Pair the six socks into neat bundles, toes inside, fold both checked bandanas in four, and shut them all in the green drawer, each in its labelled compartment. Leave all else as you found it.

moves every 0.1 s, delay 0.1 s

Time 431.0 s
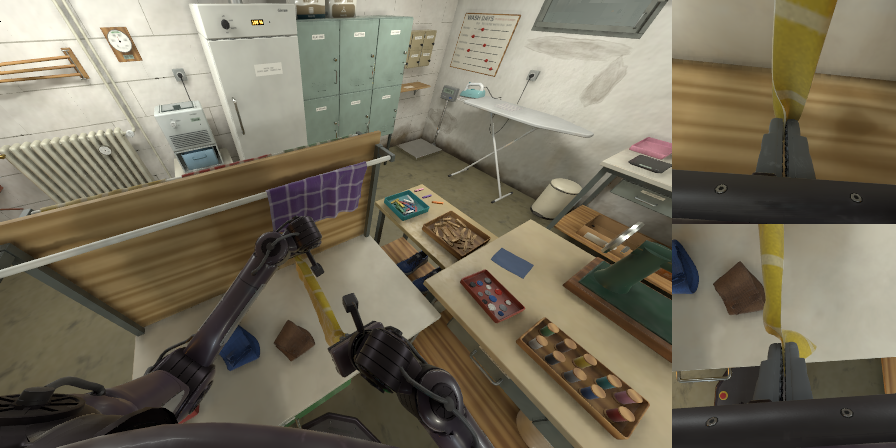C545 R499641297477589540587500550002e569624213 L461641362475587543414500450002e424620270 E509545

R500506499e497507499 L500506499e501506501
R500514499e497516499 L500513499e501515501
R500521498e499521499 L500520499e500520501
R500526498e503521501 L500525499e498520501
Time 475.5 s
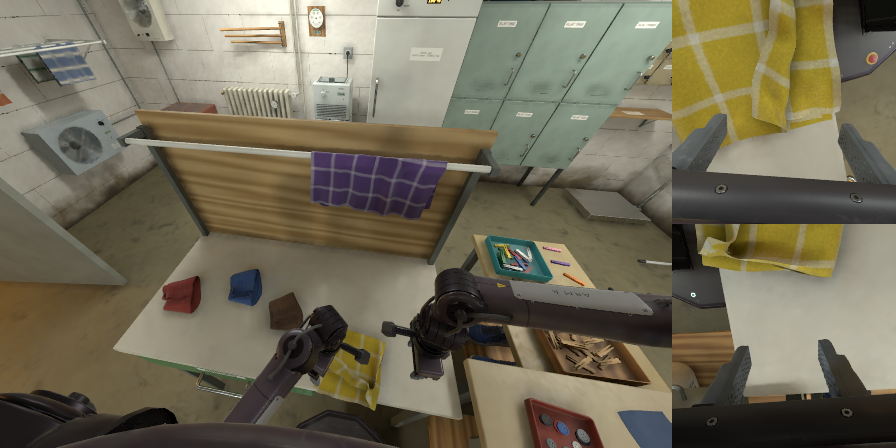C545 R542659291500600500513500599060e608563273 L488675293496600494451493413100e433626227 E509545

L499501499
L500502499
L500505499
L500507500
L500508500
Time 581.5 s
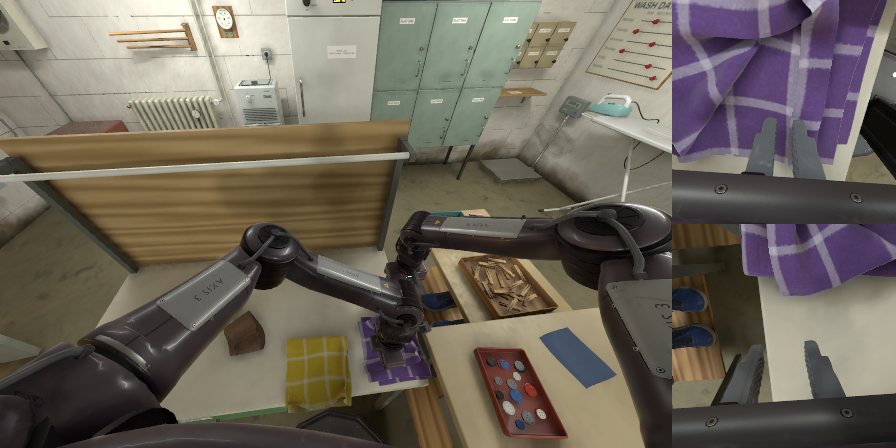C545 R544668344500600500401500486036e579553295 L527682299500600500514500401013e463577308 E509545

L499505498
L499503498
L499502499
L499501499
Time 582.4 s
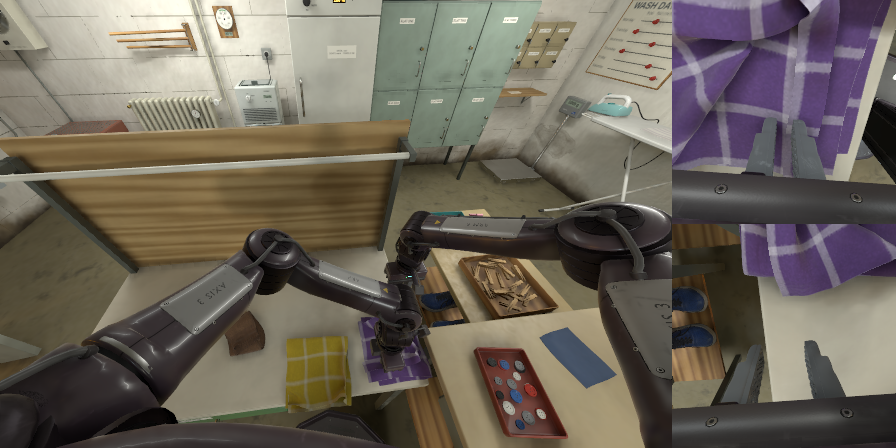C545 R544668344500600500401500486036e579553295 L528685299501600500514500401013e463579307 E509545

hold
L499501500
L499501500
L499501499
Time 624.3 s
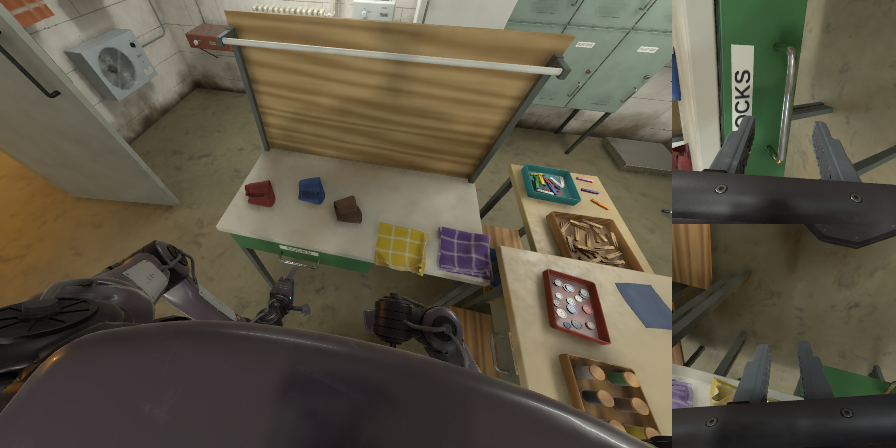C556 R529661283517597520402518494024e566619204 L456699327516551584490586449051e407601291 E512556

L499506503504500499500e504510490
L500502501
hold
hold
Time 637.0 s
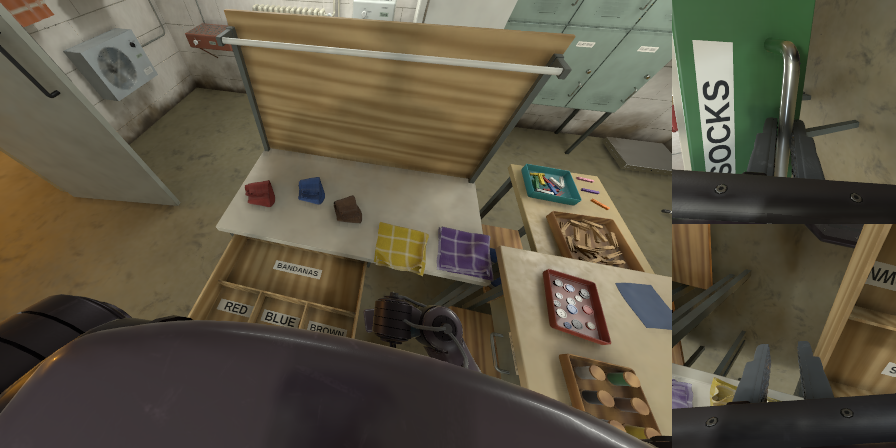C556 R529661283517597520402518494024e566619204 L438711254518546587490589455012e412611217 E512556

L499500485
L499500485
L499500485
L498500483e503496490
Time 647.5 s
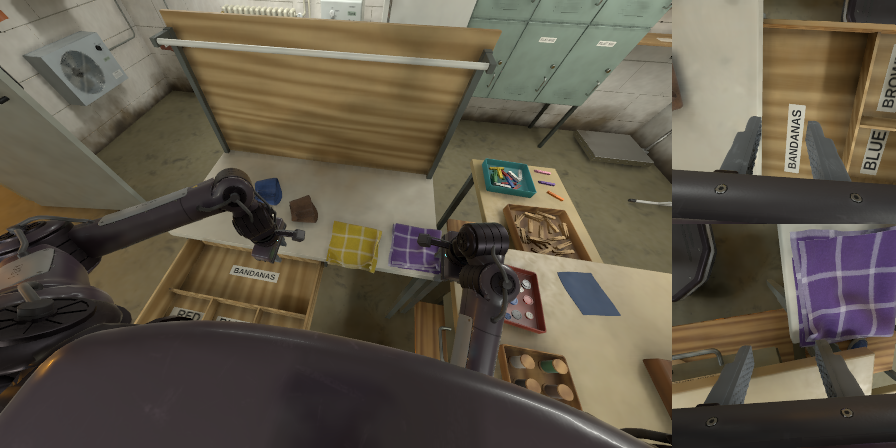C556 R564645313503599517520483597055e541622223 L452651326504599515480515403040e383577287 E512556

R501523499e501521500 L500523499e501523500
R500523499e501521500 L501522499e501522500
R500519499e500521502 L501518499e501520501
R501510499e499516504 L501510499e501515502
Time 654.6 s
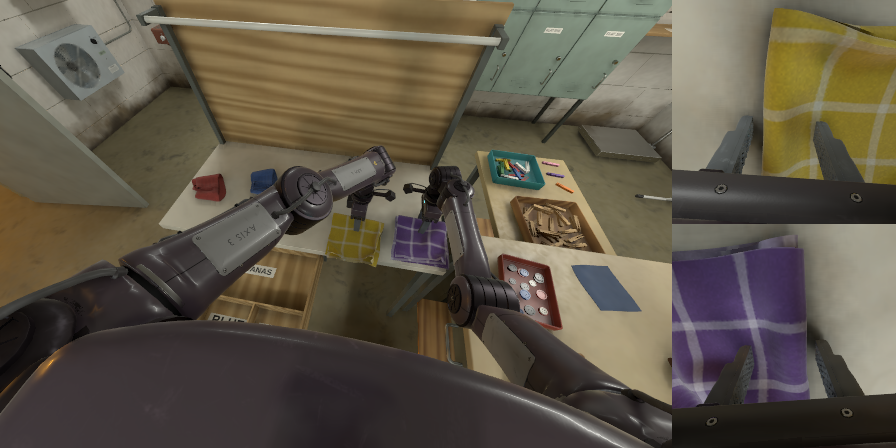C556 R569668363499600493520507598055e559603278 L513668365498600494478494403054e477570309 E512556

hold
hold
R499501499
hold
R499502499 L497501496
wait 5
R499503498499499500493 L497501495499500500493
R499502496 L496501494
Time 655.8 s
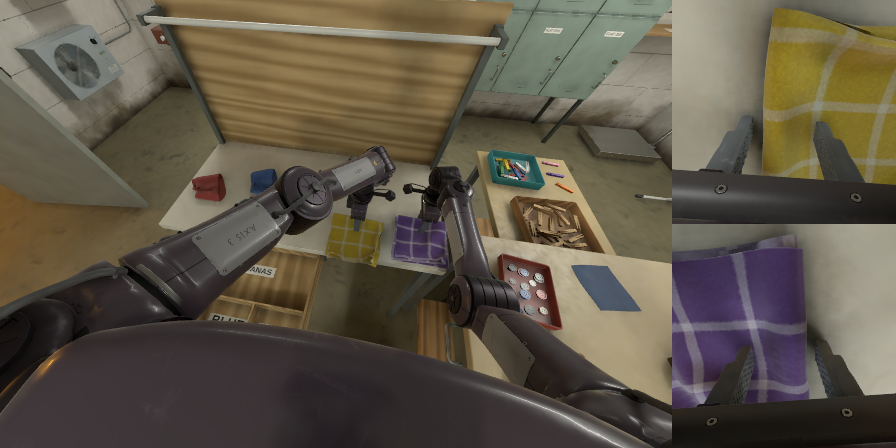C556 R569668363499600494520506598055e559603278 L513668365498600494478494403055e477570309 E512556

R498502494 L496501492
R498502493 L495501490
R497502491 L494501488499500500493
R497502490499500501493 L494501487
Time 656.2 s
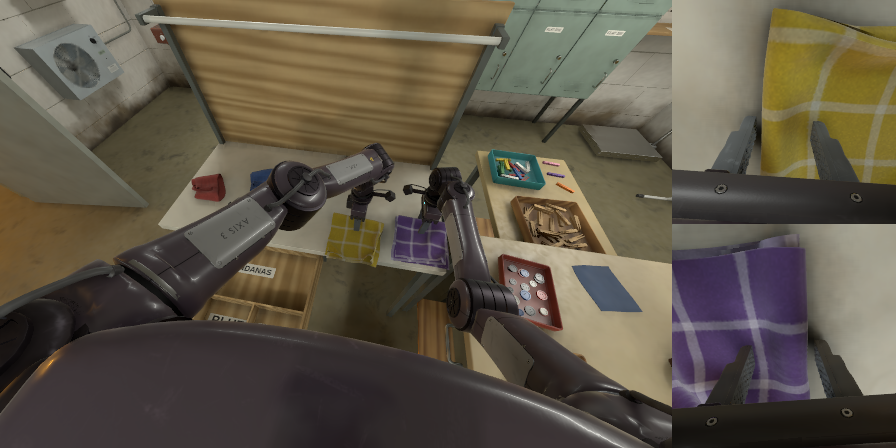C556 R569668362499600495519506598048e558604275 L512668364499600494478494403048e474569310 E512556

R497502490 L494501487498500500493
R497501491498500500493 L495501488
R497501492 L495501489499500501493
R497501493499500500493 L495502489
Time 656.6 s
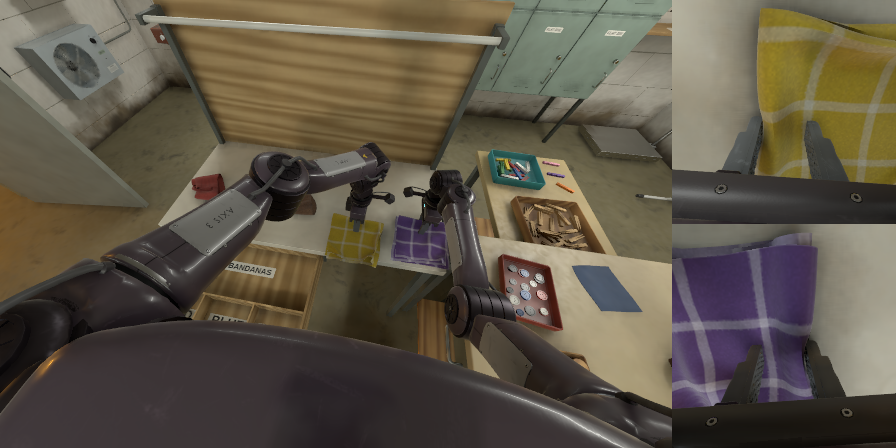C556 R568668360499600494520506598036e558607273 L512668362499600494478494403038e468568314 E512556

R497502493 L495502490499500500493
R498502493499500500493 L496503490
R498501494 L497502493499500500493
R499502497499499500493
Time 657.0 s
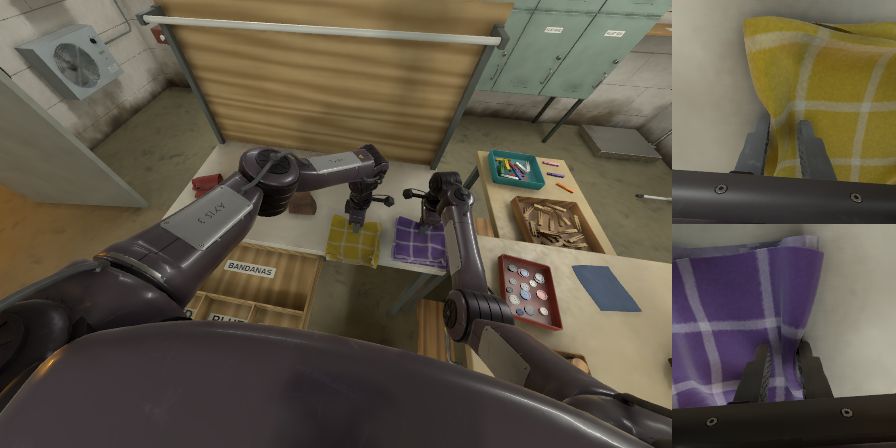C556 R568668358499600494520506598023e557608272 L511668359499600494478494403025e464567316 E512556

L498503497499500500493
R499502498500500500493
L498504498500500500495
R499502498500500501496
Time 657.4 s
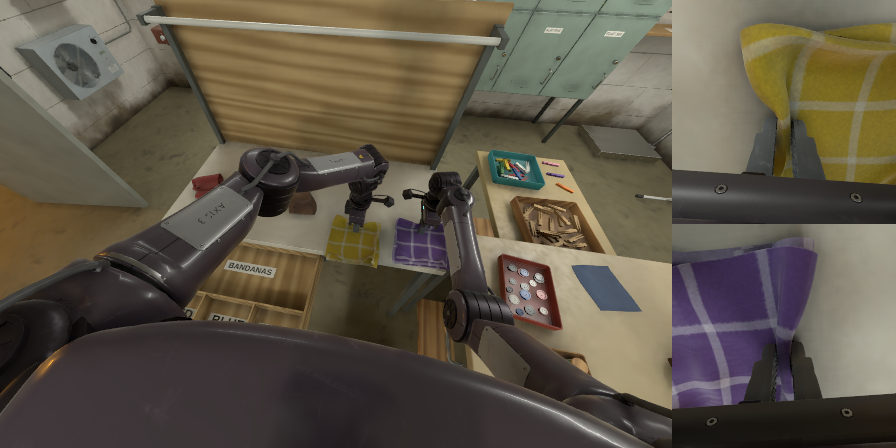C556 R568668358499600493520507598012e557608272 L511668359499600493478493403013e464567316 E512556

L498504497500500500497
R499503498500500500497
L498504497
R499503498
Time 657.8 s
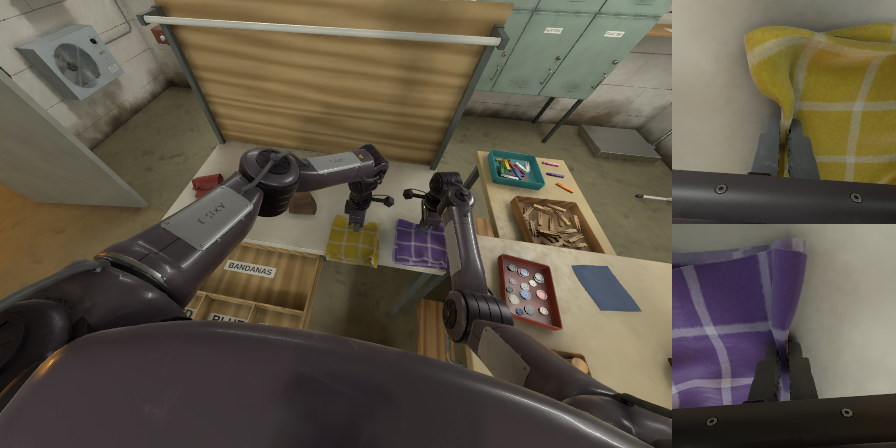C556 R568668358498600494520506598008e557608272 L511668359499600493478493403007e464567316 E512556

L498504497500500500497
R499503498499500500497 L498504497500500500504
R499503498499500500504 L498504497500500500504
hold
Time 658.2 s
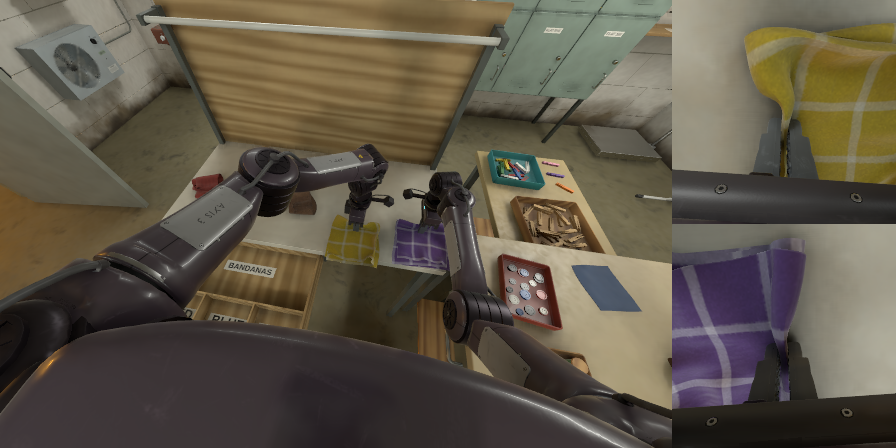C556 R568668358499600493520507598007e557608272 L511668359499600493478493403005e464567316 E512556

R499502498 L498503497
R499501498 L498502496
R499499498501500500500 L498499496
R499495497 L498496497501501500500
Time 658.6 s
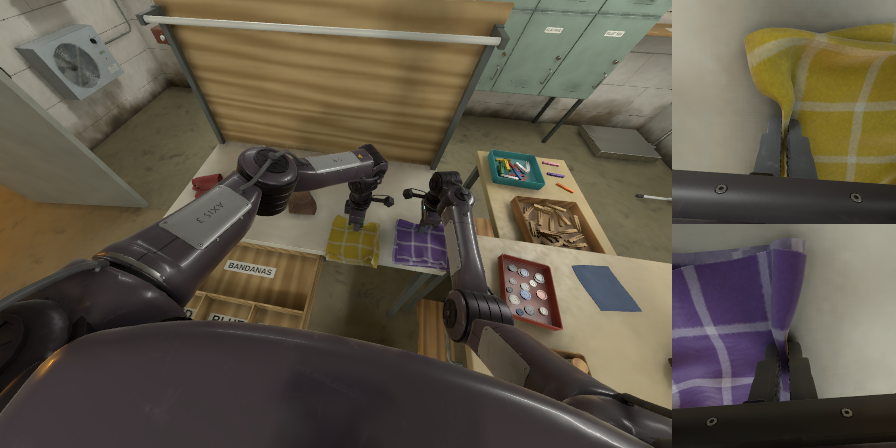C556 R568668358499600493520507598007e557608272 L511668359499600494478493403005e464567316 E512556

R499491497501500499500 L498492497502500500504
R499489497502500499504 L498488497502500500500
R499487497503500499504 L498485496502500500500
R499484496 L499484496503500499500
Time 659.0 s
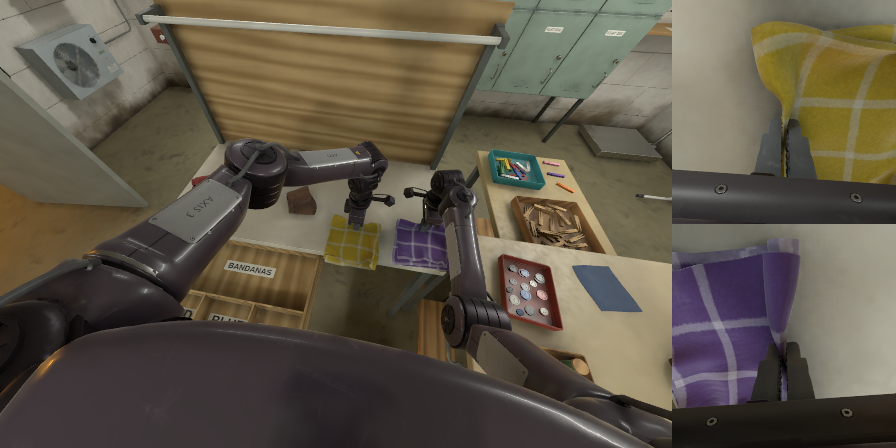C556 R568665357499600495520505598005e556610269 L511665358499600496477495403004e459565318 E512556

R498483495502500500500 L498483495503499499500
R498482495504500499500 L498482495503499499500
R498481495504500499504 L499482495504500499500
R498481494503500499500 L499481494504500499500
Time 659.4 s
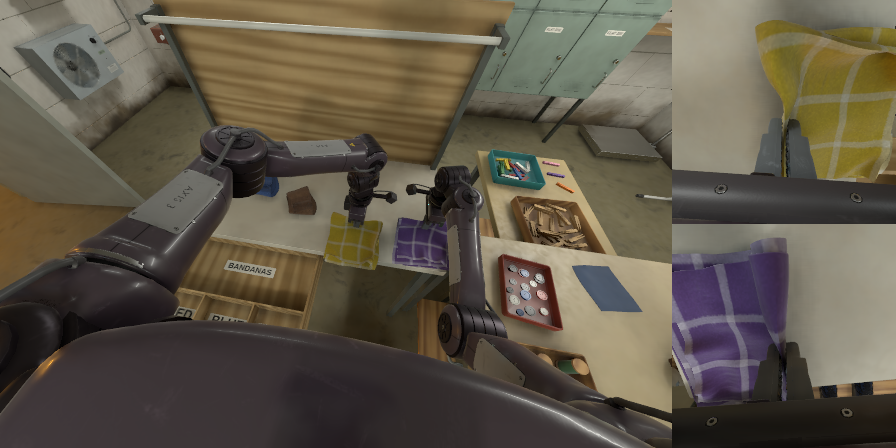C556 R567657355501600501520499598004e555612266 L510657356500600501478501402004e452560320 E512556

R498482494503500499500 L499482494503499499500
R498485495503500499500 L498485495502499500500
R498488496502500500500 L498488496502500500500
R499492497501500500500 L499492497
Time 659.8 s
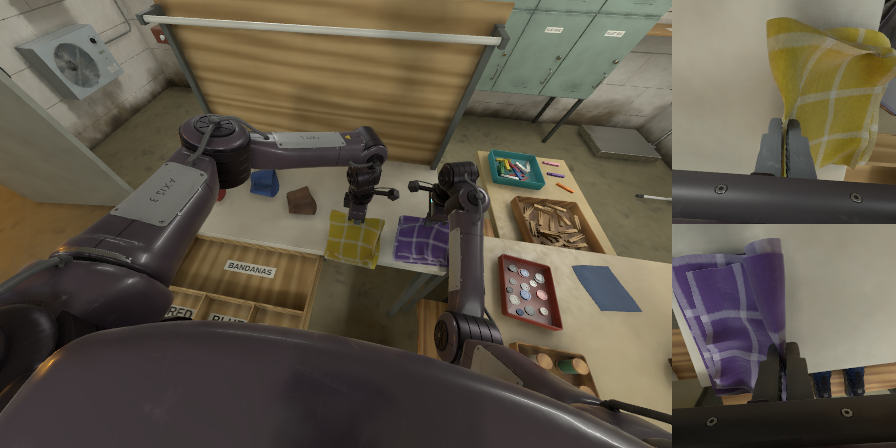C556 R567650353502600505520494598004e553614263 L510650355501600505479506402004e447556321 E512556

R499495498501500500500 L499495498501500500500
hold
hold
hold
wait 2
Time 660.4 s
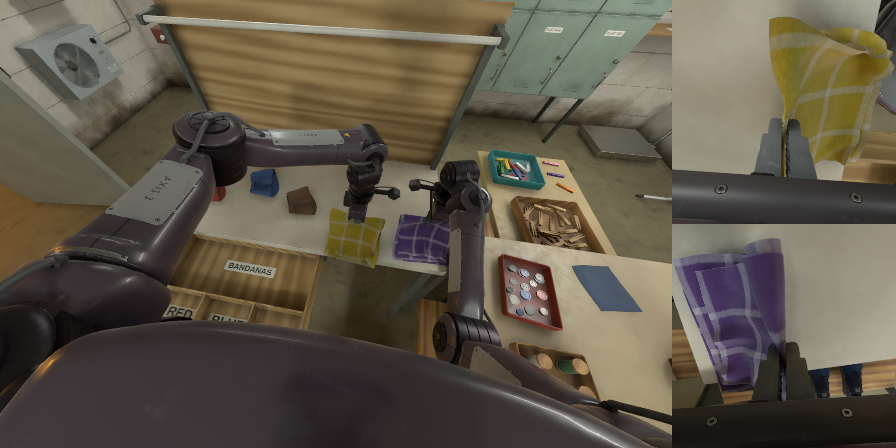C556 R566648353501600506520494598004e553614262 L510648354501600507479507402004e445555322 E512556

R500500499
hold
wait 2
R499497497 L499497497501500499500
R498494495501500500500 L498494496
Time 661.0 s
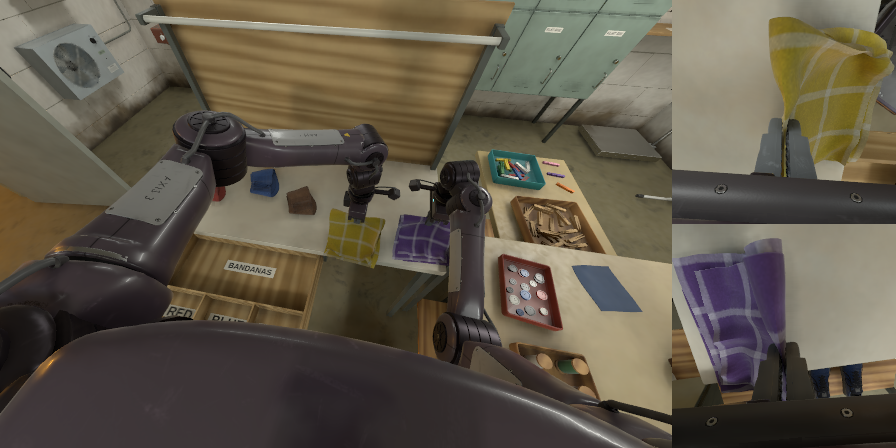C556 R567648353501600506520494598004e553614262 L510648354501600507479507402004e445555322 E512556

R497490493503499499500 L497490493502500499500
R496486490504499499500 L497486491503499499500
R495483487504500499500 L496482489503499499500
R495480486504500499500 L495481487504500499500e490489501
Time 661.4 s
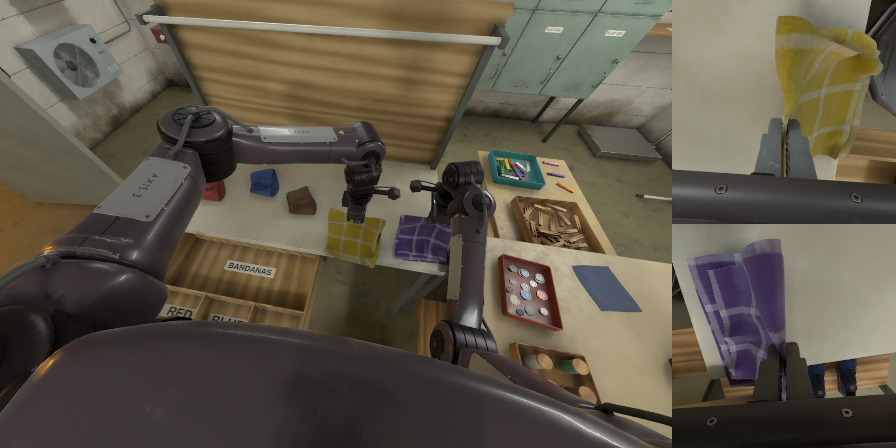C556 R565644349502599511519489598004e551616259 L509644351502599510480511403004e441554322 E512556

R494480486504500499500 L495481487504500499500e490483501
R494482486504500499500 L494481487504500499500e491480499
R492484484504500499500 L492483486503500499500e489483499
R491486483504500499500 L490486486503500499500e490486499
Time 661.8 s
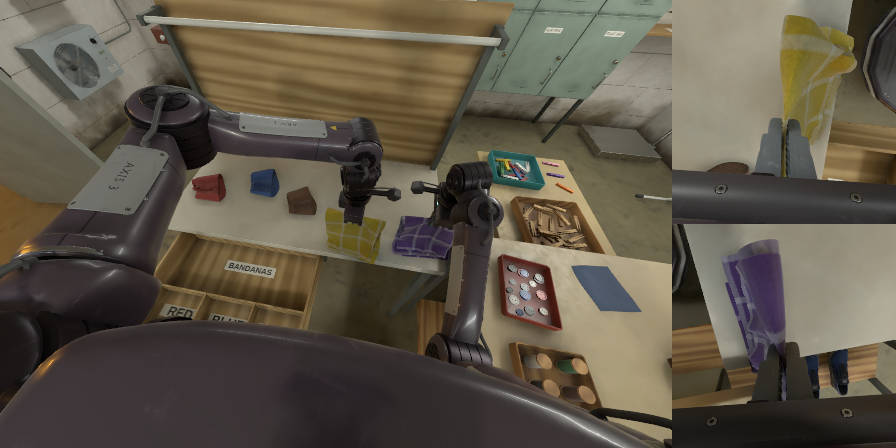C556 R563636343504598517519482597004e548619254 L507636346504599517480517404004e436547322 E512556

R489489482504500499500e495505484 L488489485504500499500e489485498
R488491481504500500500e495507483 L486491484504500499500e487487497
R487493480503500500500e496507482 L485493484503500500500
R486493480503500499500e497504482 L485493485503500500500
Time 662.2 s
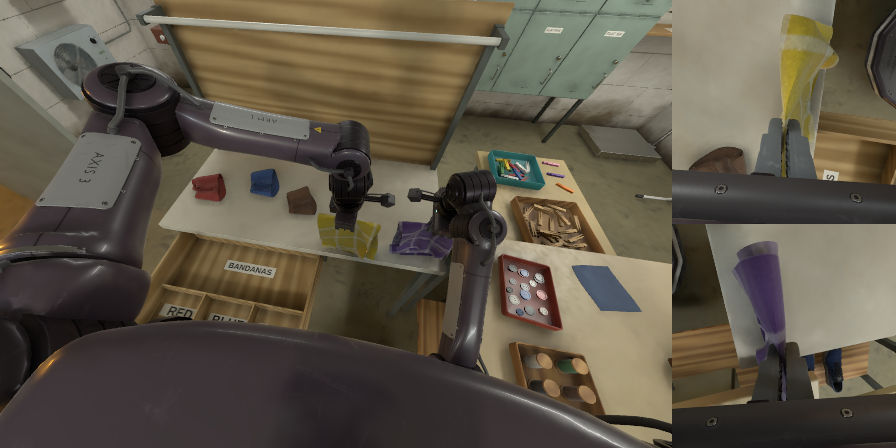C556 R558631336505597524519476595004e546621246 L502631340505597522480522405004e430540321 E512556

R486496480503500499500 L485495485503500499500
R486497481502500500500 L484497486503500499500e486493496
R485498481501500500500 L483498486e489486495
R484500480501500500500 L484499487502500500500
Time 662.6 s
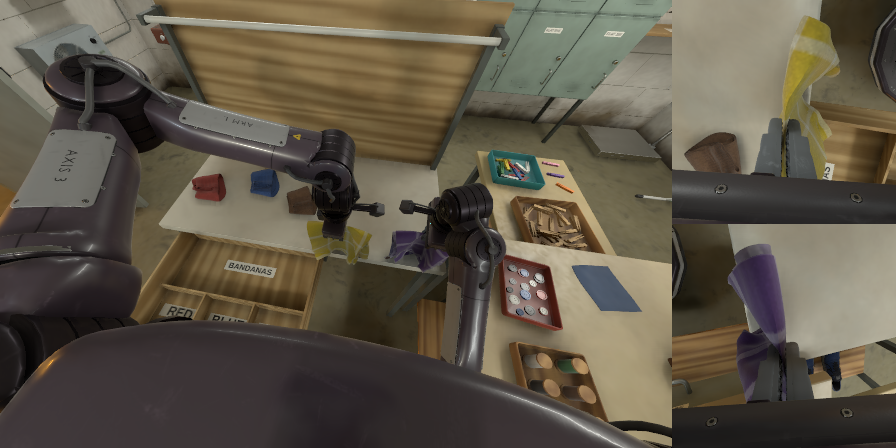C556 R552629328506596527519472594004e545623237 L495629334506596526480527406004e423537320 E512556

R484500480501500500500 L484500487
R485500481501500500500 L483500487501499500500
R484501481501500500500 L483500487501499500500
R484501481 L483500487502500500500
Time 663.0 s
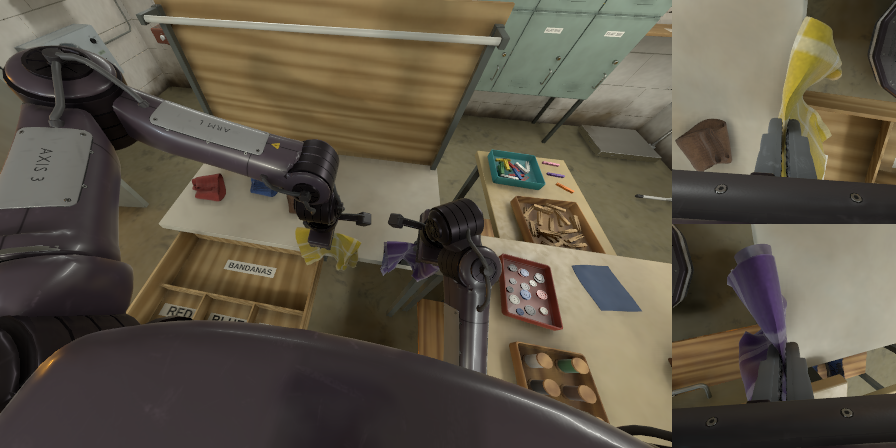C556 R546629319506596529519470594004e546624228 L488629328506596528481529406004e417535318 E512556

R486500482501500500500 L485500489
R489500485 L488500491501500500500
R492500489 L492500493
R495500493 L495500495
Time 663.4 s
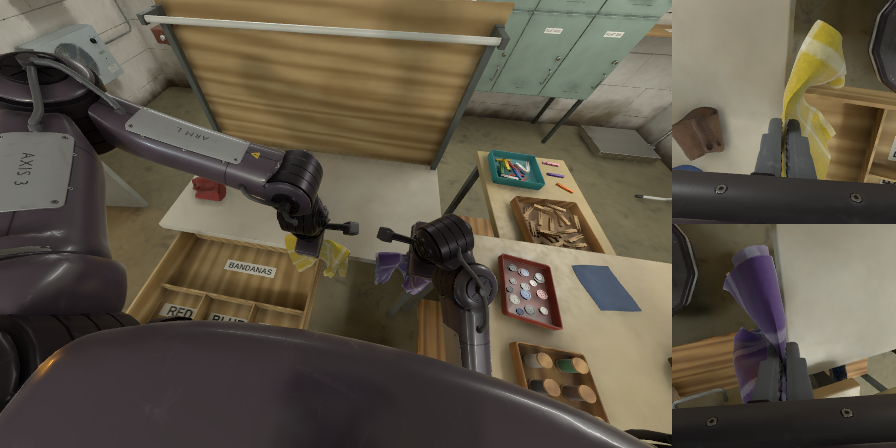C556 R540630313506595530519469593004e549624221 L482630324507595530481531407004e411536316 E512556

hold
L499499498501500500500
R500499499
hold
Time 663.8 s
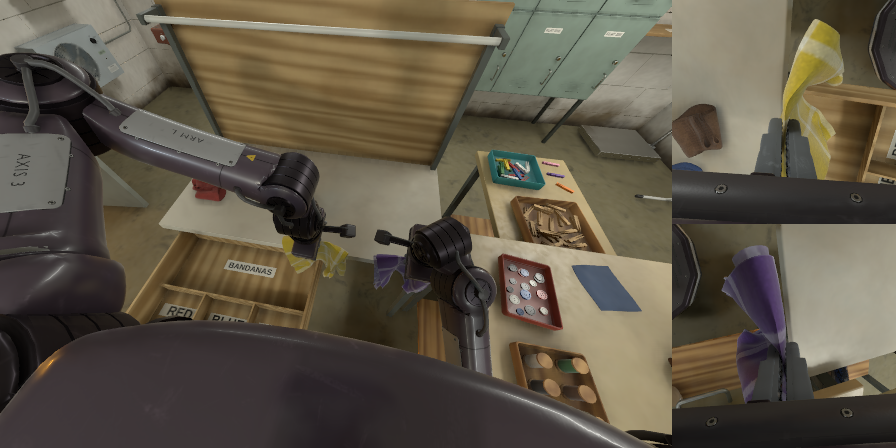C556 R539630311506595530519470593004e549624219 L481630323506595530481531407004e410536315 E512556

hold
hold
hold
hold
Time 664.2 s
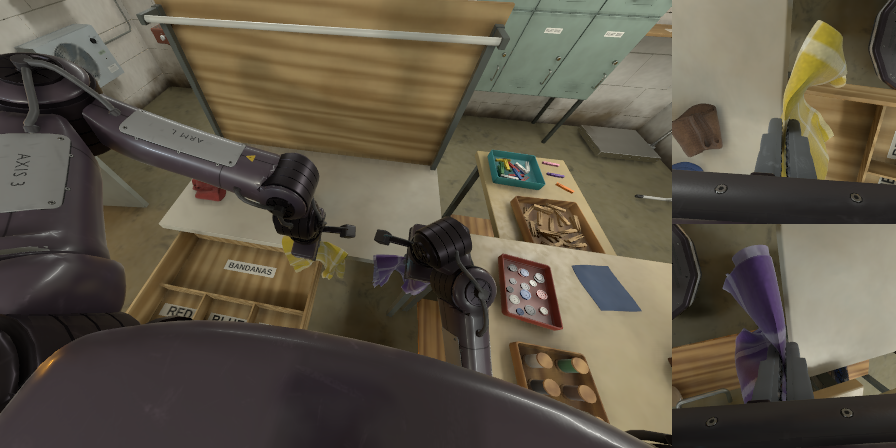C556 R539630311506595530519470593004e549624219 L481630323506595531481531407004e410536315 E512556

hold
hold
hold
hold
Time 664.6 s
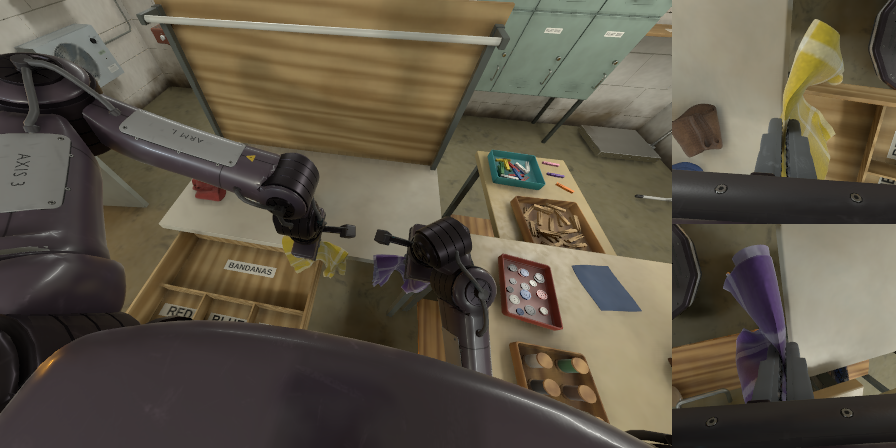C556 R539630311506595530519470593004e549624219 L481630323506595531481531407004e410536315 E512556

hold
hold
hold
hold
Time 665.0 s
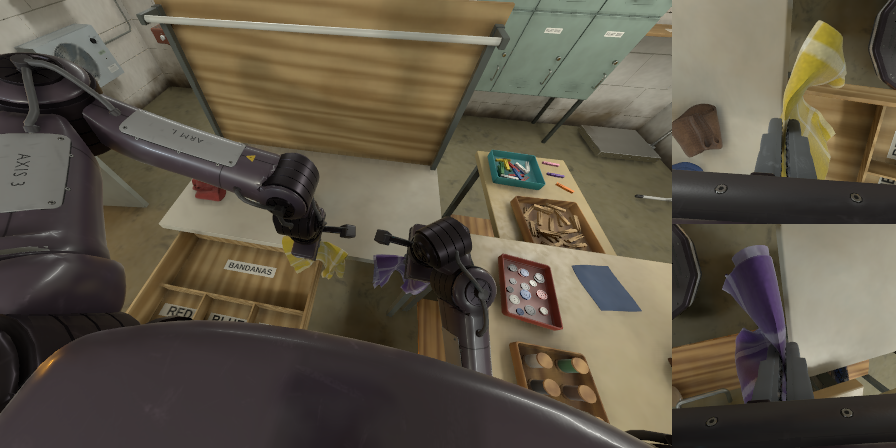C556 R539630311506595530519470593004e549624219 L481630323506595531481531407004e410536315 E512556

hold
hold
hold
hold
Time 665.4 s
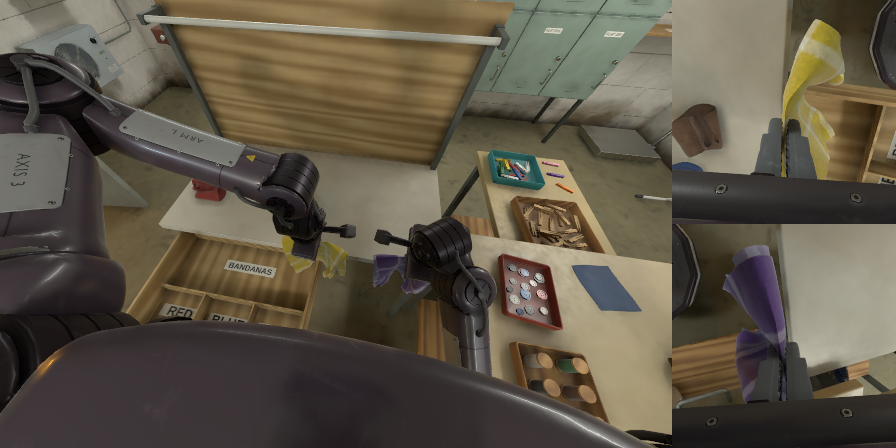C556 R539630311506595530519470593004e549624219 L481630323506595531481531407004e410536315 E512556

hold
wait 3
B499503500
B497510500
B493519501
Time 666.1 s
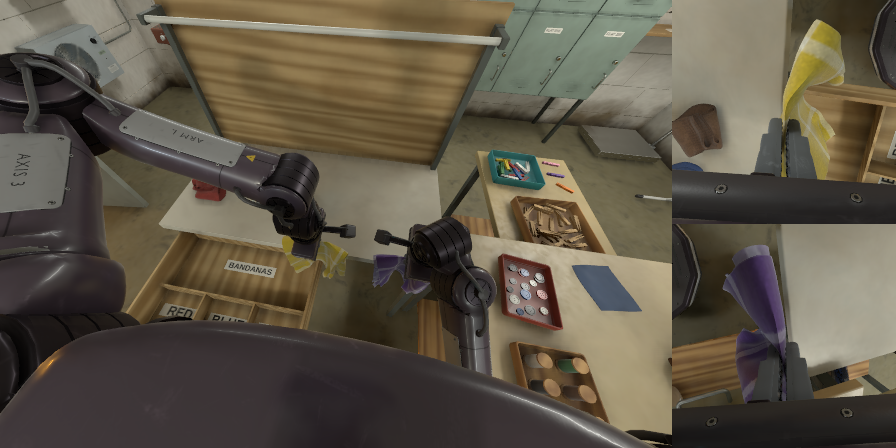C556 R539630311506595530519470593004e549624219 L480630323506595531481531407004e410536315 E512556

L497500499 B490528502
L496500499500500499500 B488536502
B486543502
B483549502
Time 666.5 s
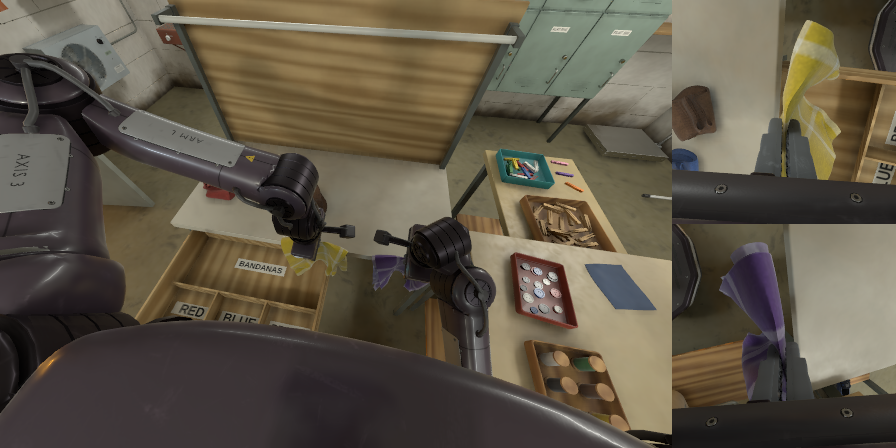C556 R538630311506595530519470593004e548624219 L480630323506595531481531407004e409536315 E512556

B482553503
B481557503
B480560503
L499499499 B479562503
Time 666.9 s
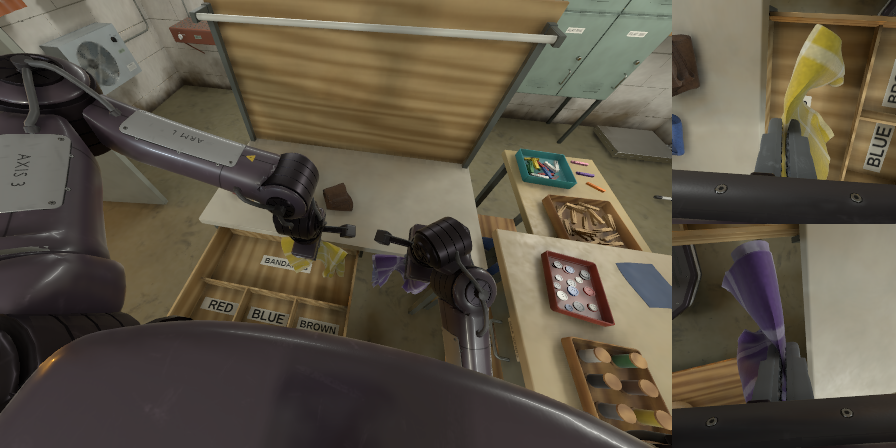C556 R539630311506595530519470593004e549624219 L481630323507595530481531407004e409536315 E512556

B478562503
B479561503
B480559503
B481556503
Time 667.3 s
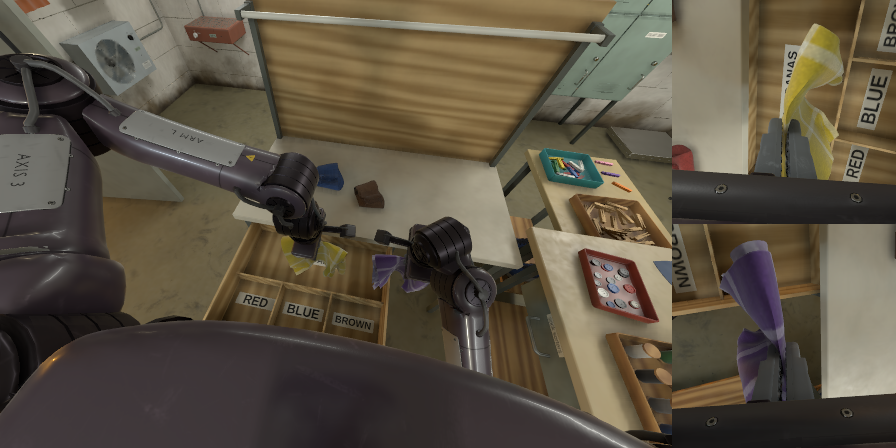C556 R539630311506595530519469593004e550624219 L481630323507595530481531407004e410536315 E512556

B482552502
B484547502
B486540502
B489533502
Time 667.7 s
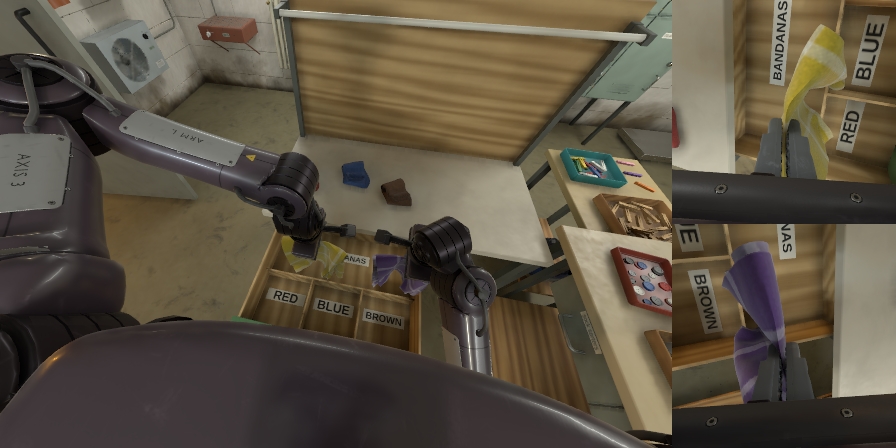C556 R539630311506595530519470593004e550624219 L481630323507595530481531407004e411536315 E512556

B492525501
B494517501
B497508501
hold
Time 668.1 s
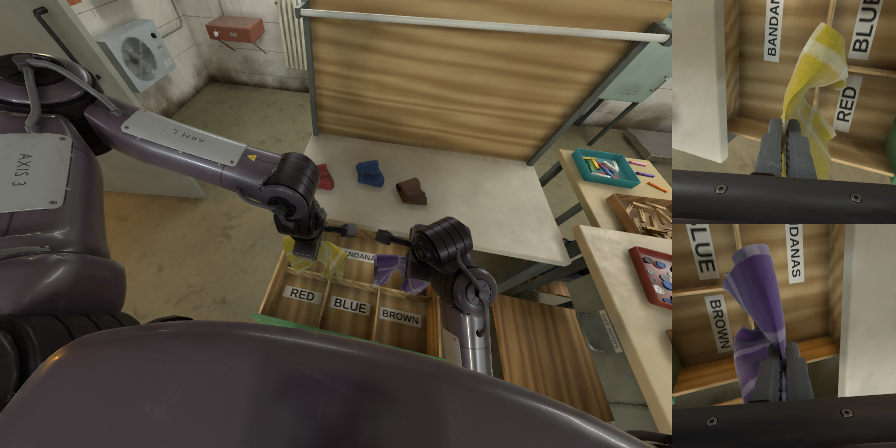C556 R540630312506595530519470593004e550624219 L482630323507595530481531407004e412536315 E512556

hold
hold
hold
hold
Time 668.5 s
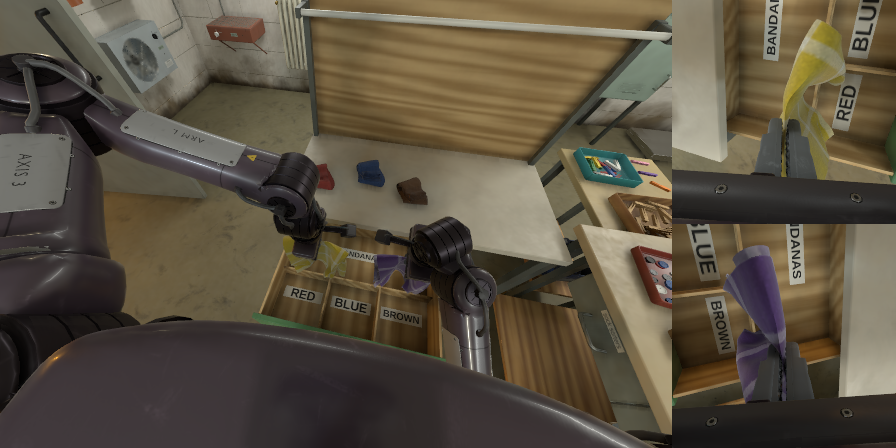C556 R539630311506595530519470593004e548624219 L481630323506595530481531407004e410536315 E512556

hold
hold
hold
hold
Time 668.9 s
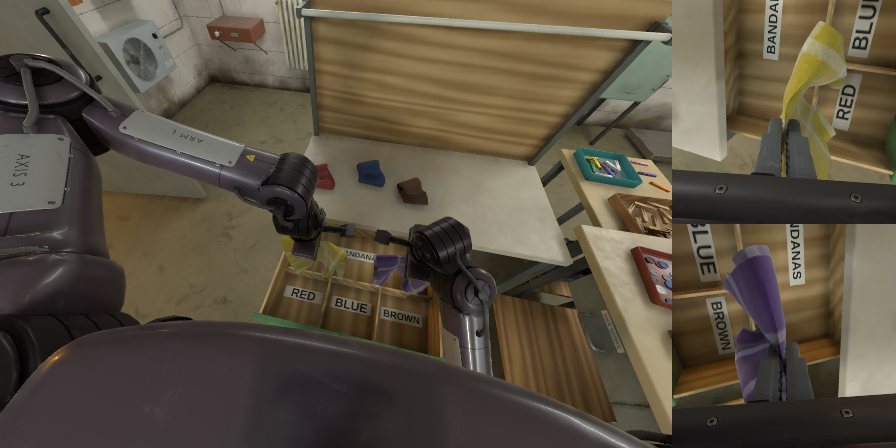C556 R539630311506595530519469593004e549624219 L481630323507595530481531407004e410536315 E512556

hold
hold
hold
hold
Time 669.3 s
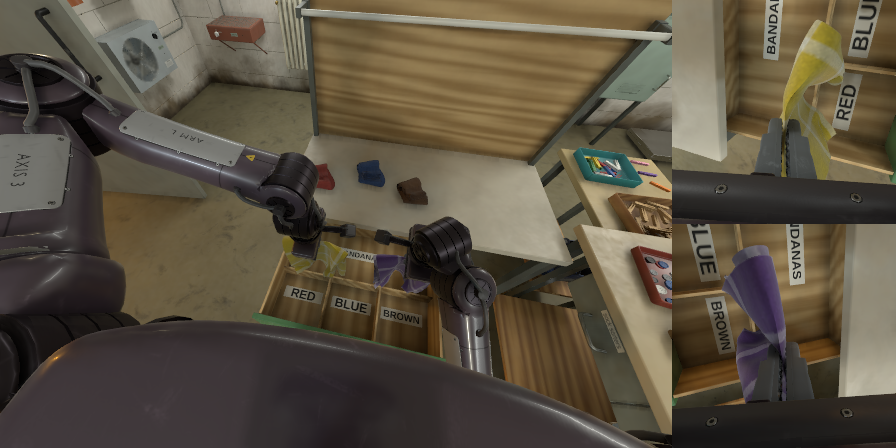C556 R539630311506595530519470593004e549624219 L481630323507595530481531407004e410536315 E512556

hold
hold
hold
hold
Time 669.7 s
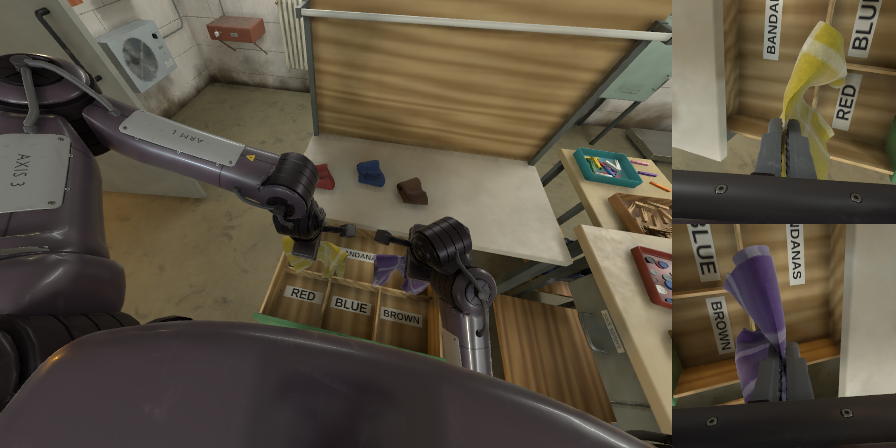C556 R539630311506595530519470593004e549624219 L481630323507595530481531407004e410536315 E512556

hold
hold
hold
hold
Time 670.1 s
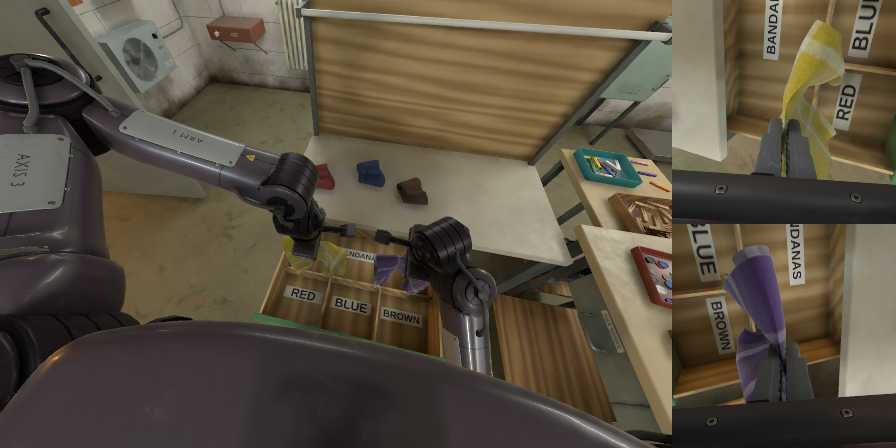C556 R539630311506595530519470593004e549624219 L481630323507595530481531407004e410536315 E512556

hold
hold
hold
hold
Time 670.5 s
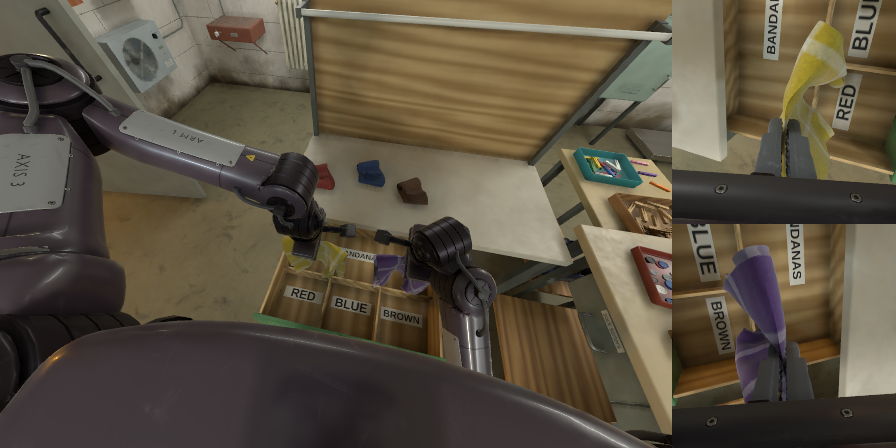C556 R539630311506595530519470593004e549624219 L481630323507595530481531407004e410536315 E512556

hold
hold
hold
hold
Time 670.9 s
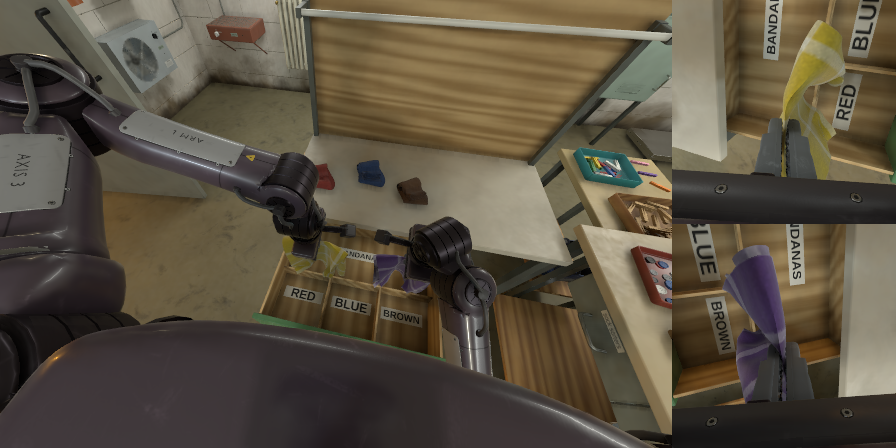C556 R539630311506595530519470593004e549624219 L481630323507595530481531407004e410536315 E512556

R500502498 L500502498
R500505496 L500504496
R499509494 L499508494
R499512493 L499512492
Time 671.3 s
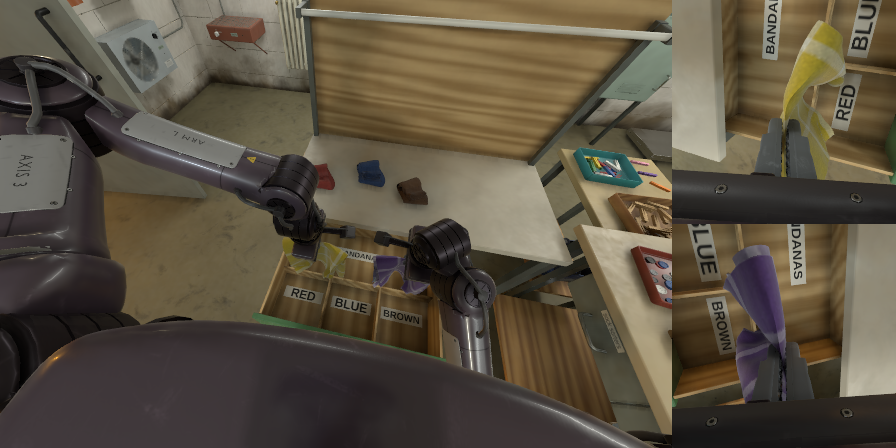C556 R539631311506595530519470593004e550623218 L481631323507595530481531407004e410536315 E512556

R499516491 L499516491
R499518490 L499518490
R499519490 L499519490
R499519490 L499519490
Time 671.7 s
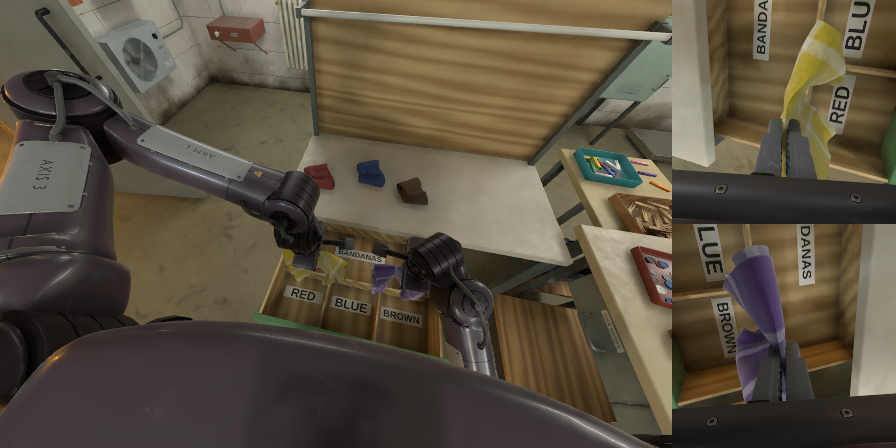C556 R538638308506595530519470593004e554622212 L480638319507595530481531407004e411541317 E512556

R499519490 L499519490
R499519491 L499518491
R500518494 L499518493e505509504
R500518497501500500500 L500517497
